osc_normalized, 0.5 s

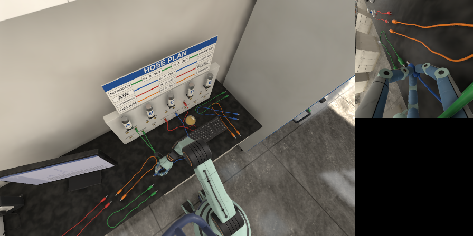R 389 177 51, -8 76 -65, 7 -65 -76, 8, tips 0 -9 143, 13 4 145, -13 4 144. Base. Camera 168 169 1216, 39 -26 -89, -54 -84 1

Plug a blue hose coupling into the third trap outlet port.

[0.011, -0.019, 0.072, 0.001, 0.003, -0.057, 1.00, 0.000, 0.024, -0.009, -0.027, -0.014, -0.016, 0.028, -0.016, -0.013, 0.000, 0.000, 0.000]
